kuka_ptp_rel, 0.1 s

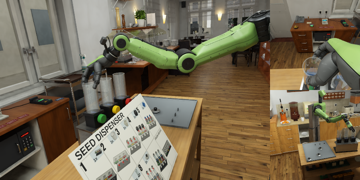R joints 64 17 53 -74 60, 781 -352 309, 43 31 -85, 49 -87 -7, 51, tips 16 11 125, 24 77 125, 7 78 125, -10 42 56. Torso joints 822. Base. Camera 842 440 519, -29 -91 -30, -94 33 -8

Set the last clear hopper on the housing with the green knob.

PTP_REL {A1 -0.81, A2 0.19, A3 1.11, A4 0.38, A5 -0.37}
GRIP(36.7)
